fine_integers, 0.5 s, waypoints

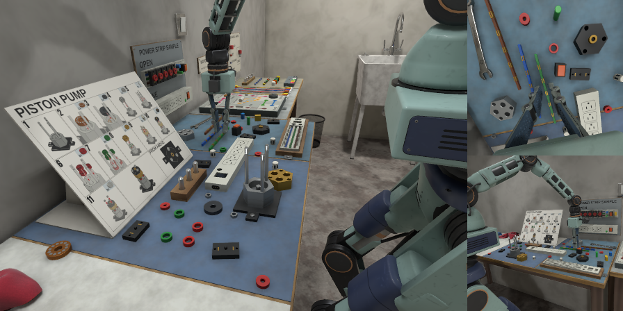R 573 -221 41, 0 0 -100, -99 -13 0, 18. Base. Camera 158 589 368, 37 -82 -44, -92 -40 -3
57261,-22056,4091,-23637,20673,91,1757,0,0,0

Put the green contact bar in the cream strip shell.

57339,-22045,2634,-23638,20658,51,1757,-22,-29,-1
